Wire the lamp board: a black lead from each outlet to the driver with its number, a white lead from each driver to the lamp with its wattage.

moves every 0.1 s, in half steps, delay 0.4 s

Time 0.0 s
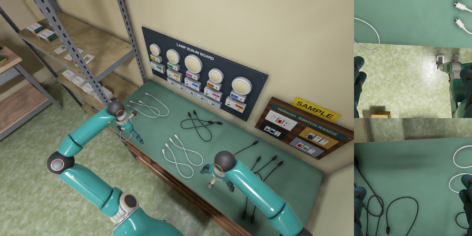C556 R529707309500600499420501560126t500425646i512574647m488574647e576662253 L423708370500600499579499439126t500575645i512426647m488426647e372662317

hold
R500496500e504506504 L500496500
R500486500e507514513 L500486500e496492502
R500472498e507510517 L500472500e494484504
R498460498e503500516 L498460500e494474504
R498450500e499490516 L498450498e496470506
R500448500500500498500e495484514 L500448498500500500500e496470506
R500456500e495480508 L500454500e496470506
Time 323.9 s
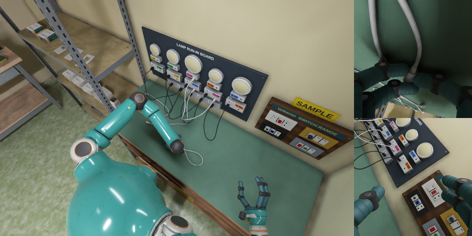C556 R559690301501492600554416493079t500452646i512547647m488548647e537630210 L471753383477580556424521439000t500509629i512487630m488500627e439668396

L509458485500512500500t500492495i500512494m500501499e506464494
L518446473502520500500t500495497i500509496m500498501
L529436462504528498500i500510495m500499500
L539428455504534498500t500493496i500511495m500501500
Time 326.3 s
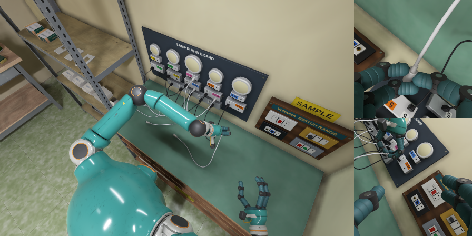C556 R559689302501492600554416493079t500452646i512547647m488548647e537630210 L548705370559576525420554524000t500508630i512488631m488500628e446651388

L511506515t500490493i500515491m500503498
L502502502t500492495i500513492m500502499
hold
hold
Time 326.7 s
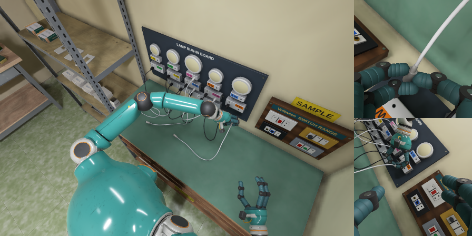C556 R559690302501492600554416493079t500452646i512547647m488548647e537630210 L560710384561579508421560516000t500508630i512488631m488500628e450661387

hold
hold
hold
hold
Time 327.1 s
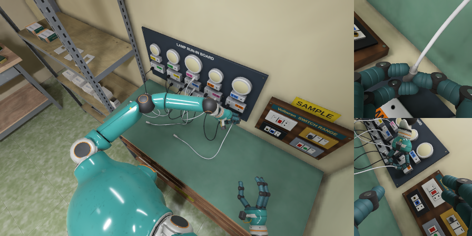C556 R559690302501492600554416493079t500452646i512547647m488548647e537630210 L561710385562578508422560516000t500508630i512488631m488500628e450661387

L503490516502500498500
L508482533504502496500
L512482537504502496500
L512488533504502498500
L512490527504500498500
L510494523t500490493i500512494
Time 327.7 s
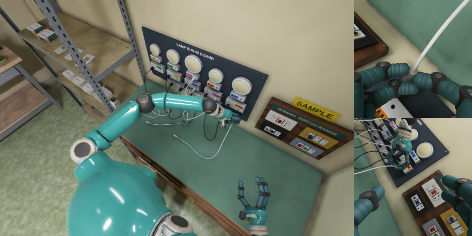C556 R559690302501492600554416493079t500452646i512547647m488548647e537630210 L561709387563578508422561517000t500508630i512488631m488500628e450661387

L511498517502500498500
L507500513
L504500506m500503498
L502498502t500488491i500513493m500504497
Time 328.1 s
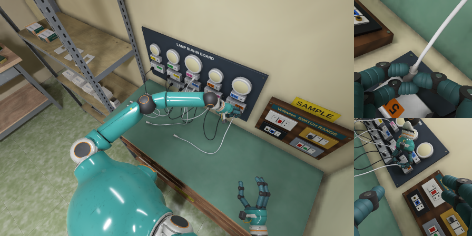C556 R559690302501492600554416493079t500452646i512547647m488548647e537630210 L564706394564576510424561519000t500508630i512488631m488500628e452662384

Lt500487491i500514493m500505497
Lt500487490i500515492
hold
Lt500487490m500505496
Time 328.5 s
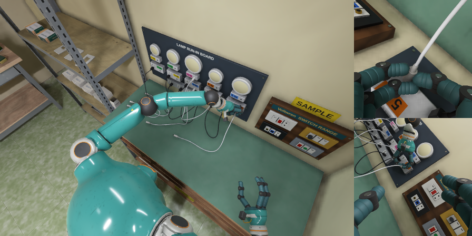C556 R559690302501492600554416493079t500452646i512547647m488548647e537630210 L565706396564576510424562520000t500508630i512488632m488500628e453663383

hold
hold
hold
hold
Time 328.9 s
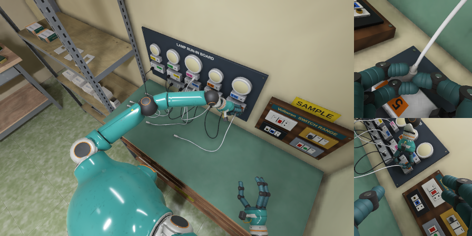C556 R559690302501492600554416493079t500452646i512547647m488548647e537630210 L565706396564576511424562520000t500508630i512488632m488501628e453662383

hold
hold
hold
L502502502
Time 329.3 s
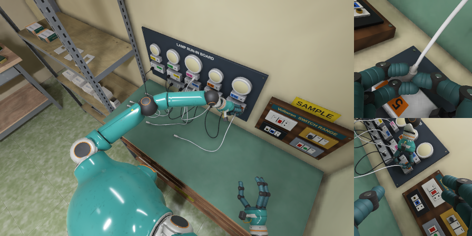C556 R559690302501492600554416493079t500452646i512547647m488548647e537630210 L565706396564576511424562520000t500508630i512488632m488501628e453662383

L504502506
L505502508
L505500508
L505500508
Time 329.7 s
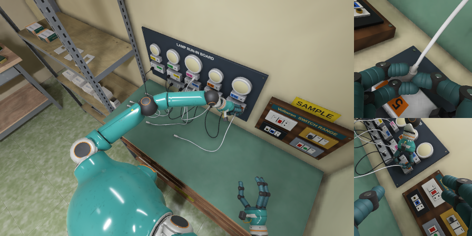C556 R559690302501492600554416493079t500452646i512547647m488548647e537630210 L565706396564576511424562520000t500508630i512488632m488501628e453663383

L505498510
L503496510506498496500
L501494510513494493500
L501492512515492493500
